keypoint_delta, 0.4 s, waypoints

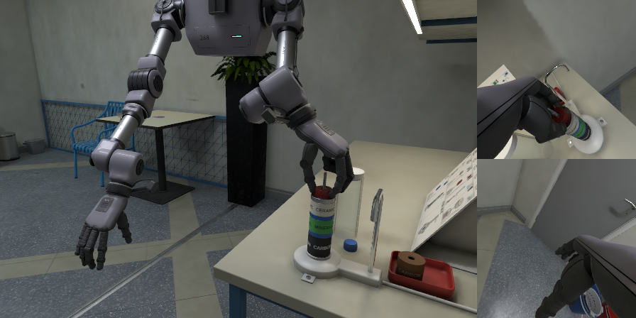R -314 440 688, 0 100 0, -33 0 -94, 96, tips 15 -12 123, 26 105 124, 5 106 125, -16 106 122, -40 102 103. L 172 231 587, 0 100 0, -85 1 53, 25, tips 15 -27 124, 22 -67 125, 5 -66 125, -11 -40 64, -27 -37 58. Base. Camera 1226, 0 28 96, 100 0 0

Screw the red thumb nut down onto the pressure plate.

R500500500 L500500499529500504472500498t502488497i499508498m500506498r500500496l500500496 B500500500
